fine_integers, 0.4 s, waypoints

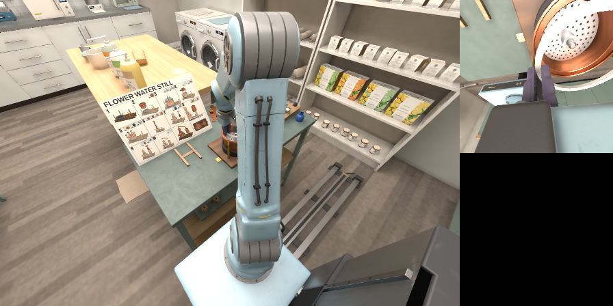R 428 -207 156, 0 0 -100, 0 -100 0, 8. Base. Camera 0 134 643, 51 -43 -75, -65 -76 0
42837,-20697,15622,-31368,5,-33,754,0,0,0

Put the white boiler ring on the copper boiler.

42619,-20973,14223,-31416,-7,-36,31,-1,-1,0
